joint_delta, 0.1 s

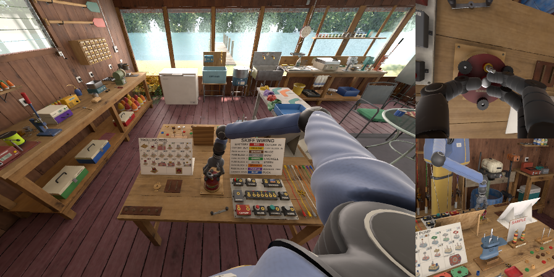R joints 77 51 -103 101 -62 -1 65, 675 -286 99, -8 21 -97, 31 93 18, 8, tips 0 -17 159, 15 13 160, -15 14 160. Torso joints 920. Base. Camera 137 -40 934, 72 -28 -63, -37 -93 0

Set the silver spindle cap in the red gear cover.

R501501501501499501500504t500497500i500503500m500503500 B500500500
